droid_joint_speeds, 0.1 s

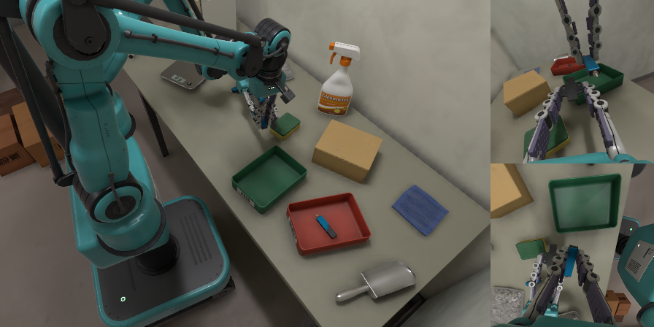R joints -16 13 123 1 92 106, 457 -56 921, -4 0 -100, -100 0 4, 17. L joints 8 48 160 75 98 88, 498 -3 870, -1 -96 -26, -100 1 0, 40. Torso joints 63. Camera 160 -622 1583, 23 54 -81, 92 -40 -1

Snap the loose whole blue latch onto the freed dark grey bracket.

[0.01, 0.47, 0.02, 0.06, 0.26, -0.01, 1.00, 0.00, -0.01, 0.00, 0.00, 0.00, 0.00, 0.74, 0.000]
